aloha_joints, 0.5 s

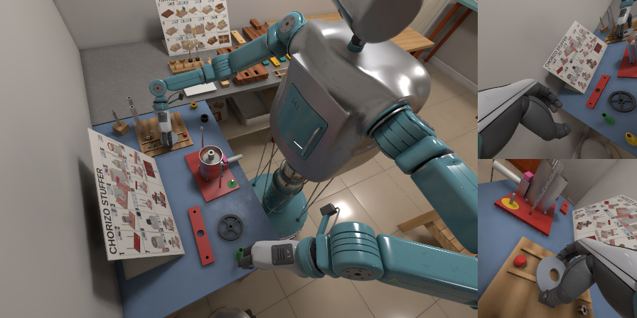R joints 44 30 -24 50 75 -77 -84, 525 -310 23, 0 0 -100, 28 96 0, 69, tips 15 5 124, 21 90 125, 4 89 125. L joints 122 81 -114 120 86 -54 15, 449 329 301, 0 0 -100, -90 43 0, 35, tips 15 -22 124, 21 -72 125, 4 -72 125. Torso joints 350. Base. Camera 583 363 840, -31 -47 -83, -90 42 10
[2.135, 1.422, -1.986, 2.091, 1.495, -0.950, 0.262, 0.37, 0.015, -0.022, 0.124, 0.021, -0.072, 0.125, 0.004, -0.072, 0.125, 0.763, 0.526, -0.418, 0.868, 1.314, -1.336, -1.467, 0.72, 0.015, 0.005, 0.124, 0.021, 0.090, 0.125, 0.004, 0.089, 0.125, 0.350, 0.000, 0.000, 0.000]

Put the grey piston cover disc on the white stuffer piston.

[2.135, 1.422, -1.986, 2.092, 1.495, -0.950, 0.262, 0.37, 0.015, -0.022, 0.124, 0.021, -0.072, 0.125, 0.004, -0.071, 0.125, 0.753, 0.572, -0.405, 1.005, 1.319, -1.393, -1.364, 0.55, 0.017, 0.039, 0.119, 0.021, 0.068, 0.124, 0.004, 0.075, 0.123, 0.350, 0.000, 0.000, 0.000]
